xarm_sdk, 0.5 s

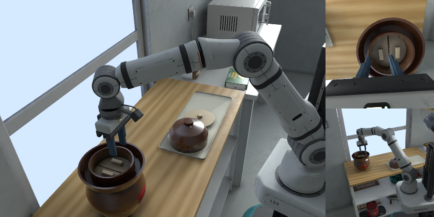R 456 -460 229, 0 0 -100, 98 20 0, 43. Base. Camera 897 75 819, -65 -52 -56, -60 80 -5
arm.set_servo_cartesian([455.9, -460.5, 229.0, 179.9, 0.1, 101.8])
arm.set_gripper_position(333)
base.move(0.0, 0.0, 0.0)

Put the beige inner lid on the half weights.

arm.set_servo_cartesian([334.3, -465.2, 221.7, 180.1, -0.1, 101.8])
arm.set_gripper_position(352)
